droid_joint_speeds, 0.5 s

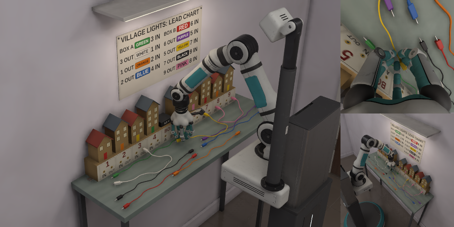R joints -7 24 116 -10 42 -76, 528 24 909, 0 -12 -99, -1 99 -12, 20, tips 0 -16 147, 16 -5 146, 12 15 148, -12 15 148, -15 -5 147. Torso joints 667. Base. Camera -800 1597 2229, 58 -64 -50, -74 -67 1

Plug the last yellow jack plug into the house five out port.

[0.10, -0.01, 0.00, 0.01, -0.01, -0.06, 0.97, 0.000, 0.000, 0.000, 0.000, 0.000, 0.000, -0.004, -0.004, -0.001, 0.003, -0.002, -0.002, 0.000, 0.000, 0.000, 0.000, 0.000, 0.000, 0.000]
